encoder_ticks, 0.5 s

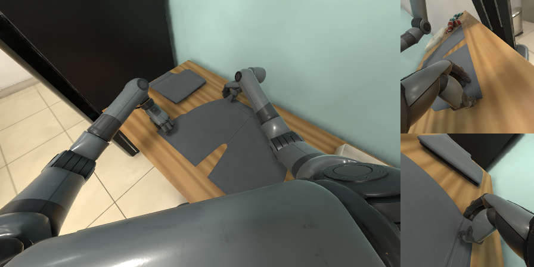R joints 30 28 -7 74 43 -67 -21, 678 -313 818, -1 -1 -100, 89 45 -2, 37, tips 17 18 124, 26 71 125, 6 71 125, -15 72 121. L joints 43 28 -37 77 86 -100 -91, 528 93 817, -2 -1 -100, 69 72 -2, 36, tips 17 -20 123, 26 -73 125, 6 -73 125, -15 -72 121. Torso joints 649. Base. Head -12 58. Camera 116 -15 1389, 52 -11 -85, -21 -98 0
2387,2368,1969,2885,2536,1288,1811,37,17,18,124,26,71,125,6,71,125,-15,72,121,2541,2364,1628,2925,3025,911,1018,36,17,-20,123,26,-73,125,6,-73,125,-15,-72,121,649,0,0,2048,1910,2709

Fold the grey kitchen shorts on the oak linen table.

2373,2370,1973,2898,2538,1288,1809,21,16,26,124,25,62,125,6,62,125,-15,64,121,2535,2362,1625,2937,3021,915,1028,22,17,-27,123,25,-63,125,6,-64,125,-14,-63,121,648,0,0,2048,1911,2709
